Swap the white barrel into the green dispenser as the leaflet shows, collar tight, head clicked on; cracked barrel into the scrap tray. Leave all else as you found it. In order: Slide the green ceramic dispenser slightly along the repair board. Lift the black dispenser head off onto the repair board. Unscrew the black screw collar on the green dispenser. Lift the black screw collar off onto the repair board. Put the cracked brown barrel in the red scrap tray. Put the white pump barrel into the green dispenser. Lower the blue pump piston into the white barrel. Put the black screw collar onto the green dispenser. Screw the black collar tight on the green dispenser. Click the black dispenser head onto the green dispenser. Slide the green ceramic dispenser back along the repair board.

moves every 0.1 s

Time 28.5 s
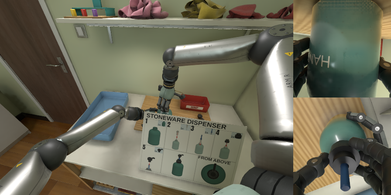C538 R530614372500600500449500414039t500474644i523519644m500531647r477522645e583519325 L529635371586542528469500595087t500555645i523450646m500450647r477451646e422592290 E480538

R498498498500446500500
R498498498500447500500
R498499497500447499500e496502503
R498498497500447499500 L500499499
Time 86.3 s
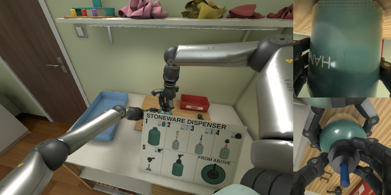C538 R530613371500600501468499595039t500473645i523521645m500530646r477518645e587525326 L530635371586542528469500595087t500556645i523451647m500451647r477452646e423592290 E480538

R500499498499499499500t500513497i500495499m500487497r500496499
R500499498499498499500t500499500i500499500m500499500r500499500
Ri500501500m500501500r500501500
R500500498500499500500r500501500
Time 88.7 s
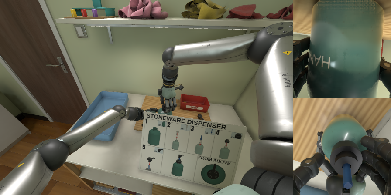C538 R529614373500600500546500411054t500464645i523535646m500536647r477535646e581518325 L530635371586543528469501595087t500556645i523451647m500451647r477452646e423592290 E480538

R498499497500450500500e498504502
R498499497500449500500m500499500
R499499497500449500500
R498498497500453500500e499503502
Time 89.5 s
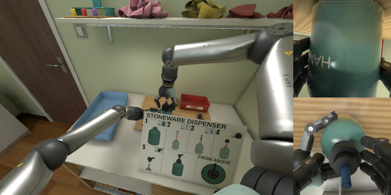C538 R529613373500600500599500484054t500464645i523535646m500535647r477535646e582519325 L530635371586543528469501595087t500556645i523451647m500451647r477452646e423592290 E480538

R500498499500502500500t500501500i500499500m500498500r500498500
R500499499500503500500t500505500i500495500m500495500r500495500
R499499499t500508500i500492500m500491500r500492500
R499499499500504500500t500511500i500489500m500493500r500489500
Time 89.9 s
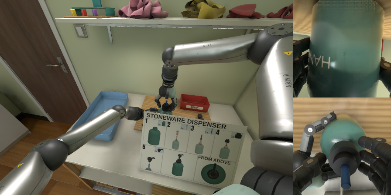C538 R529613373500600500598500481046t500468645i523530646m500532647r477530647e582519325 L530635371586543528469501595087t500556645i523451647m500451647r477452646e423592290 E480538

R499499499500522500500t500505500i500496500m500499499r500497500
R499499500501541500500t500504499m500496499
R500499500501549500500t500513495i500496498m500489497r500496498
R500499500500550500500t500523491i500490497m500482496r500489497
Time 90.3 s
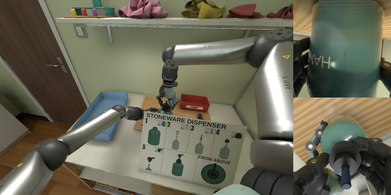C538 R529613373500600501577500436042t500473644i523526646m500533647r477527646e583522326 L530635371586543528469500595087t500556645i523451647m500451647r477452646e423592290 E480538

R500499500500550500500t500523491i500490497m500481496r500488497e499507504
R500499500501551500500t500525490i500489497m500476494r500486496
R500498499501550500500i500492498m500475494r500486496e499501501
R501499499501551500500e498498500
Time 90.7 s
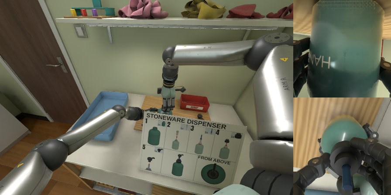C538 R530614373500600500502500400039t500476643i523520644m500533647r477524646e584524327 L530635371586543528469500595087t500556645i523451647m500451647r477452646e422592290 E480538

R501499499501551500500t500525490m500474493
R501498499501551500500e501505502
R501499499501551500500e499499500
R500499499501550500500
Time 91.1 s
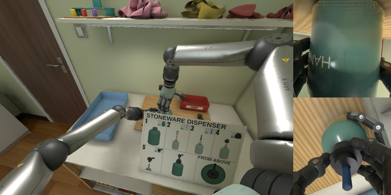C538 R530614373500600500432500426039t500476643i523520644m500533647r477524646e585524327 L530635372586543528469501595087t500556645i523451647m500451647r477452646e423592290 E480538

R500498499501550500500e499502501
R500499499501551500500e498498500
R500499499501551499500
R500499498501552499500e499503502
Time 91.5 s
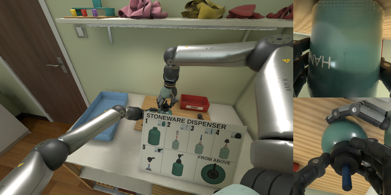C538 R531614372500600500400500494039t500476643i523520644m500533647r477524646e586525327 L530635372586542528469501595087t500556645i523451647m500451647r477452646e423592290 E480538

R500499498501551499500e498498500
R500499499501550499500e497497500
R500498499501551499500
R500499498501552500500e496499501
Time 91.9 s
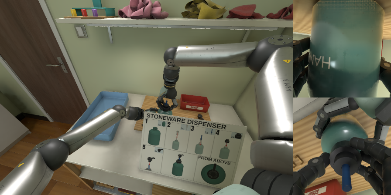C538 R530614372500600500423500564039t500475644i523520644m500532647r477523645e586525327 L530635372586542528469501595087t500556645i523451647m500451647r477452646e423592290 E480538

R499499498501552500500
R499499498501548499500e496501502
R500499499500529499500
R501498499500511500500
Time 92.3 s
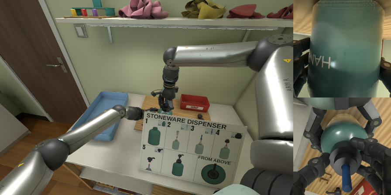C538 R530614371500600500468500595039t500475644i523519644m500532647r477523646e586525326 L530635372586542528469500595087t500556645i523451647m500451647r477452646e423592290 E480538

hold
hold
R501499499500498499500t500519493i500495499m500481496r500490498
R500499499500497499500t500507498i500498499m500493499r500497499
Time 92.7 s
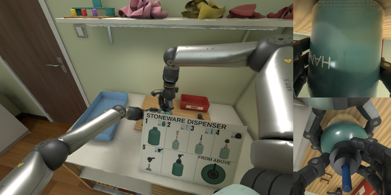C538 R530614371500600500468499595039t500475644i523520644m500532647r477523646e586525326 L530635372586543528469500595087t500556645i523451647m500451647r477452646e423592290 E480538

Rt500499500i500501500m500501500r500501500
hold
Ri500501500m500501500r500501500
R501499499500496500500t500500499i500502500m500501500r500501500
R501499499500478500500t500498500i500504500m500503500r500503500
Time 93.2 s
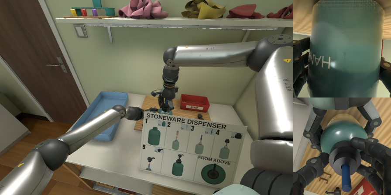C538 R530614371500600500466500594044t500473644i523520644m500534647r477525646e586525326 L530635372586543528469500595087t500556645i523451647m500451647r477452646e423592290 E480538

R502499500500459500500t500492500i500512501m500507500r500509500
R501498500500450499500t500490501i500515502m500506500r500511501e494492499
R500498500500449499500t500492501i500511502m500503500r500507501
R500499500500450500500t500496501i500505501m500499500e493492499
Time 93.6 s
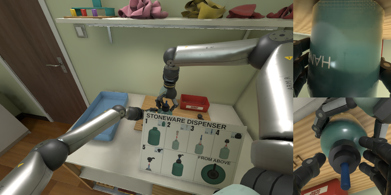C538 R530614372501600501414500550057t500465644i523534646m500540647r477534647e585522326 L530635371586543528469500595087t500556645i523451647m500451647r477452646e423592290 E480538

R500499500499450500500m500497500
R500499500499450500500m500497500
R499499501500449500500m500497500
R499499500500450500500m500497500e496500502
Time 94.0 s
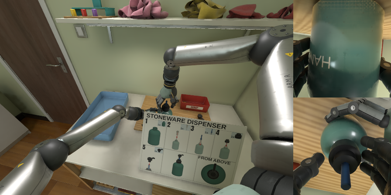C538 R530614373500600500403500476056t500463645i523535646m500537647r477535647e583519325 L530635371586542528469500595087t500556645i523451647m500451647r477452646e423592290 E480538

R499499499500450500500
R498499500500449500500e496503503
R498498500500449500500
R498499499500451500500
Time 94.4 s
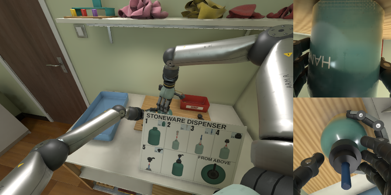C538 R530614373500600500446500416054t500463645i523535646m500535647r477535647e583519325 L530635371586542528469500595087t500556645i523451647m500451647r477452646e423592290 E480538

R497499499500450500500e495502503
R497499498500448499500
R498499498500450500500e496502502
R498498498500449500500e497502502
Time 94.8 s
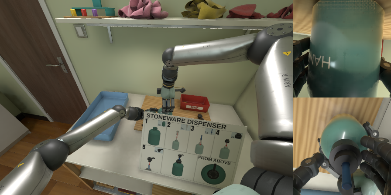C538 R529614373500600500510500400054t500463645i523535646m500535647r477535647e582519325 L530635371586543528469500595087t500556645i523451647m500451647r477452646e423592290 E480538

R498499498500450500500
R498499498500449500500e497502503
R498499497500449500500
R499499497500450500500
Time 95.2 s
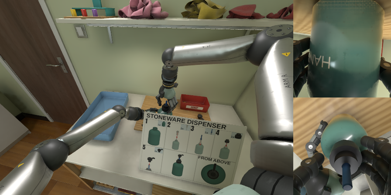C538 R529615373500600500581500442054t500463645i523535646m500536647r477535647e582519325 L530635371586543528469500595087t500556645i523451647m500451647r477452646e423592290 E480538

R499498496500453500500e497502502
R499499497500470500500e499506503
Lt500464497i500519498m500518498r500520499
hold
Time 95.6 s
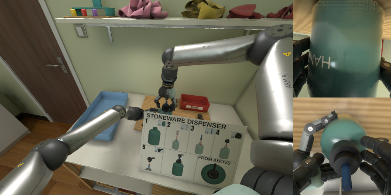C538 R528614372500600500599500484054t500463645i523535646m500535647r477535647e582520325 L530635371586543528469500595087t500556645i523451646m500451647r477452646e423592290 E480538

hold
R499498498500502500500t500502500i500498500m500498500r500498500
R499498498500503500500t500505500i500495500m500494500r500494500
Rt500509500i500492500m500491500r500491500
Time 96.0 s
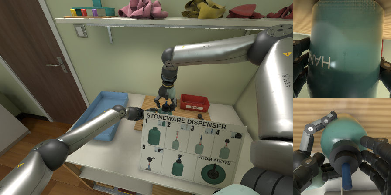C538 R528614372500600500598500482053t500464645i523534647m500535647r477534647e582520325 L530635371586542528469500595087t500556645i523451646m500451646r477452646e423592290 E480538

R499499499500504500500t500511500i500489500m500500499r500489500
R499499500500521500500t500510500i500490500m500501499r500494500
R499499500501539500500t500505500i500495500r500494500
R500499500501547499500t500501500i500501500m500498500r500499500
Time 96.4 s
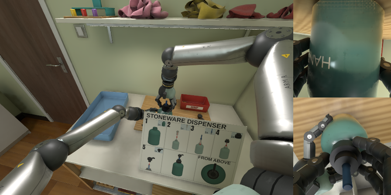C538 R528614373500600500588500453044t500474645i523524647m500536647r477525647e583521326 L530635371586542528469500595087t500556645i523451646m500451646r477452646e423592290 E480538

R501500500500549500500t500511496i500496498m500491499r500493498
R501500500500549500500t500522491i500489496m500485497r500488496
R501499500501549500500t500529487i500485495m500481496r500484494e499506503
R501499499501548500500e498500501
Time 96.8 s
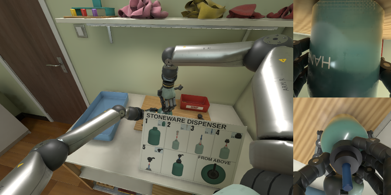C538 R529614373500600500533500406041t500476644i523523646m500534646r477522646e584525327 L530635371586542528469500595087t500556645i523451646m500451646r477452646e423592290 E480538

R501498499501549500500i500485496m500481496e498498500
R501498499500549500500r500486496
R501499498501549500500e501503501
R501499498501550500500e498498500
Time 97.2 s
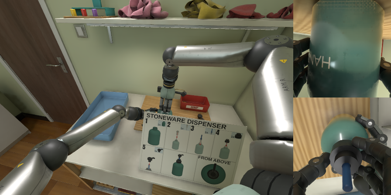C538 R530615373500600500461500408040t500476644i523523646m500534646r477522646e585525327 L530635371586542528469500595087t500556645i523451646m500451646r477452646e423592290 E480538

R501498498501549500500
R500498498501548500500e500504502
R500499497501550500500e498498500
R500499497501549500500
